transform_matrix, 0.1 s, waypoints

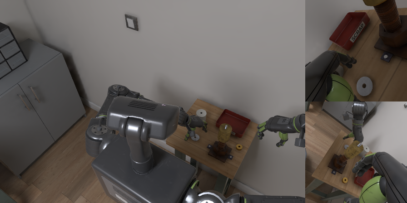R 452 -290 268, 1 0 -100, 8 100 0, 52, tips 15 13 124, 24 80 125, 6 81 125, -10 40 66, -22 39 60. L 471 34 38, 0 0 -100, -88 48 0, 96, tips 16 12 123, 23 -105 125, 6 -102 126, -10 -40 66, -22 -39 60. Base. Camera -241 -273 1146, 52 42 -74, 57 -82 -7
right matrix: -0.996 0.084 0.013 0.452 0.084 0.996 -0.001 -0.290 -0.013 0.000 -1.000 0.268; gripper: 0.052; thumb: 0.015 0.013 0.124; index: 0.024 0.080 0.125; middle: 0.006 0.081 0.125; ring: -0.010 0.040 0.066; little: -0.022 0.039 0.060
left matrix: -0.480 -0.877 -0.005 0.471 -0.877 0.480 -0.001 0.034 0.003 0.004 -1.000 0.038; gripper: 0.096; thumb: 0.016 0.012 0.123; index: 0.023 -0.105 0.125; middle: 0.006 -0.102 0.126; ring: -0.010 -0.040 0.066; little: -0.022 -0.039 0.060
base: 0.000 0.000 0.000

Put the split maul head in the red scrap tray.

right gripper: 0.051; thumb: 0.015 0.014 0.124; index: 0.024 0.081 0.125; little: -0.021 0.039 0.060
left matrix: -0.472 -0.882 -0.005 0.471 -0.881 0.472 -0.014 0.033 0.015 -0.002 -1.000 0.046; gripper: 0.082; thumb: 0.015 0.001 0.124; index: 0.024 -0.094 0.125; middle: 0.006 -0.093 0.125; ring: -0.010 -0.040 0.065
base: 0.000 -0.001 0.000
